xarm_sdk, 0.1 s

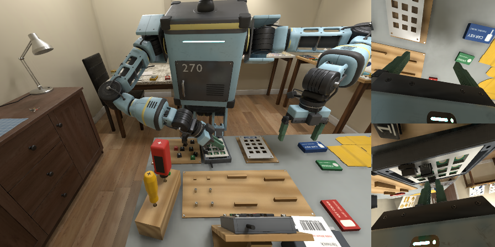R 321 99 41, -18 74 -64, -97 -24 0, 13. L 345 370 127, 1 -1 -100, -17 99 -1, 110. Base. Camera 901 62 510, -83 -16 -53, -17 98 -3
right.set_servo_cartesian([320.9, 99.4, 41.0, 179.9, 49.9, -76.4])
right.set_gripper_position(103)
left.set_servo_cartesian([344.6, 370.3, 127.3, -179.6, 0.6, -170.3])
left.set_gripper_position(850)
base.move(0.0, 0.0, 0.0)

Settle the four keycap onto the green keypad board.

right.set_servo_cartesian([320.9, 99.4, 39.0, 179.9, 49.9, -76.4])
right.set_gripper_position(80)
left.set_servo_cartesian([344.8, 370.3, 127.3, -179.6, 0.6, -170.3])
